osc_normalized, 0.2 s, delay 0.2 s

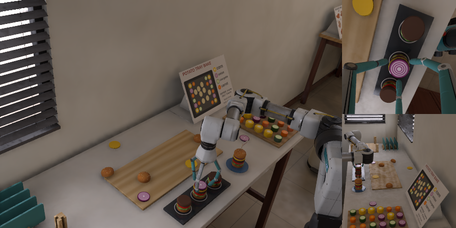R 520 19 77, 0 0 -100, -79 61 0, 64, tips 0 -39 199, 33 19 199, -33 19 199. Base. Camera 436 1120 1113, 18 -82 -54, -96 -27 9

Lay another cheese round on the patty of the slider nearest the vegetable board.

[0.092, -0.232, 0.041, 0.000, 0.000, 0.000, 0.23, 0.000, 0.000, 0.000, 0.000, 0.000, 0.000, 0.000, 0.000, 0.000, 0.000, 0.000, 0.000]
